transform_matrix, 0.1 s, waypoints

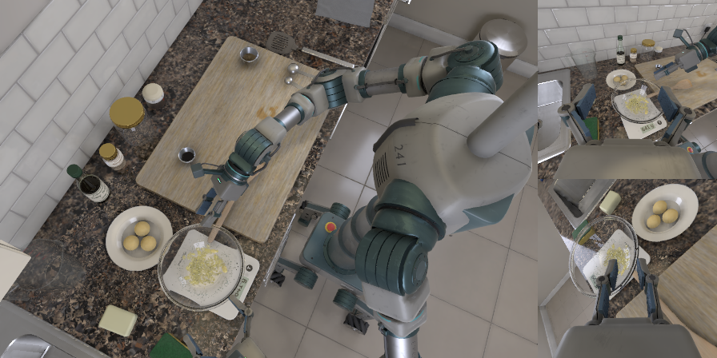R 415 281 146, 21 74 -64, 76 -54 -37, 31. L 265 471 280, 92 -32 -24, -34 -94 -1, 96. Camera 173 451 1075, 15 -33 -93, -87 -49 3
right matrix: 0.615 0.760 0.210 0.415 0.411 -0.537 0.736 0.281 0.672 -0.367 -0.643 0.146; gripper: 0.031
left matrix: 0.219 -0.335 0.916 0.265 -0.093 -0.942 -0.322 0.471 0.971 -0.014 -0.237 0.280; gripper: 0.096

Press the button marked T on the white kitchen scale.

right matrix: 0.521 0.830 0.198 0.350 0.487 -0.480 0.730 0.265 0.701 -0.284 -0.654 0.148; gripper: 0.010
left matrix: 0.218 -0.335 0.917 0.265 -0.094 -0.942 -0.322 0.471 0.971 -0.016 -0.237 0.281
